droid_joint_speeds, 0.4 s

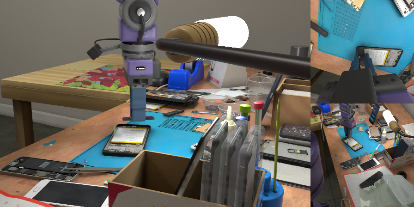R joints -18 23 -4 23 10 6 0, 500 193 43, 0 0 -100, 30 -95 0, 18. Torso joints 181. Camera 637 -570 294, -12 95 -28, 99 13 1

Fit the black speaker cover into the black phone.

[0.00, 0.01, -0.07, 0.01, 0.20, -0.03, 0.48, 0.82, 0.000]
